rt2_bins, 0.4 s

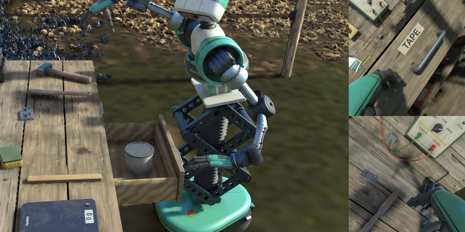R 539 33 1175, 0 0 -100, 100 0 0, 96, tips 15 -12 123, 21 106 124, 4 106 125, -13 107 122, -28 104 102. L 160 483 738, 45 -1 -89, -81 41 -42, 96, tips 14 27 114, 22 -122 114, 4 -122 115, -13 -122 112, -28 -116 93. Camera 700 1973 1859, -23 -85 -48, -97 21 9

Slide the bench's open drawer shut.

0 128 128 128 128 128 128 0 128 128 128 128 128 128 128 128 128 128 128 128 128 128 128 153 128 128 128 128 128 0 128 128 128 128 128 128 128 128 128 128 128 128 128 128 128
